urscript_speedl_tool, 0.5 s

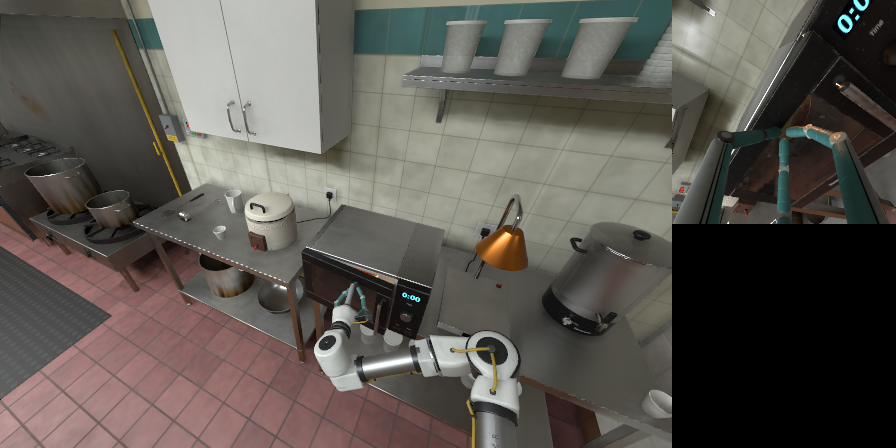R 67 724 603, 27 24 93, -6 97 -23, 8, tips 0 -11 199, 9 5 199, -9 5 199. Base. Head 0 36. Camera 985, 0 59 81, 100 0 0

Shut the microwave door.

speedl(in_tool([0.019, -0.016, 0.062, 0.08, 0.06, 0.02]), a=5)
rq_move(242)
set_thumb([0.000, -0.002, 0.000])
set_index([0.000, 0.000, 0.000])
set_middle([0.000, 0.000, 0.000])
set_base([0.000, 0.000, 0.000])
set_head([0.00, 0.00])
